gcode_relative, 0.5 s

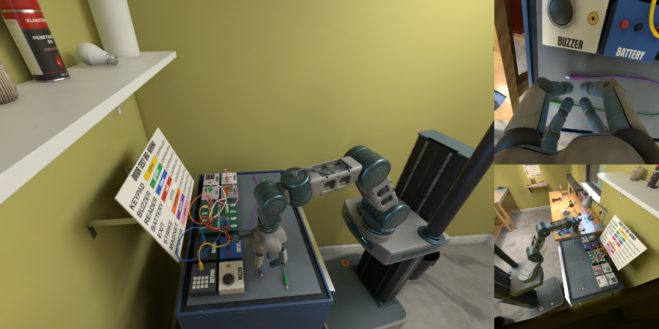R 620 159 1027, 0 0 -100, -70 -71 0, 23, tips 0 -21 158, 21 0 158, 0 21 158, -21 0 158. Base. Camera 771 561 1676, -19 -81 -55, -97 23 -1

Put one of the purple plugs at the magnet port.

G91 G1 X18.2 Y1.0 Z-31.1 A0.4 B-0.2 C-0.5 S24.9
